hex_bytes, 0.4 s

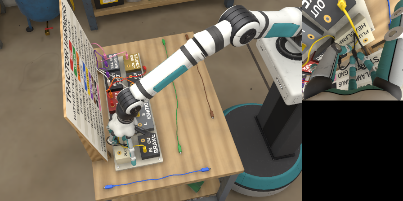R -174 1075 534, -26 96 -5, -95 -27 -17, 22, tips 0 -17 147, 113 -37 129, 11 17 148, -11 15 147, -111 -36 131. Base. Camera 1171, -4 84 55, 100 5 0

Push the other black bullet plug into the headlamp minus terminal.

7FC7E67DDA057FD7FCF638008008008008008007F07E67EB8067F27EF800800800800800800
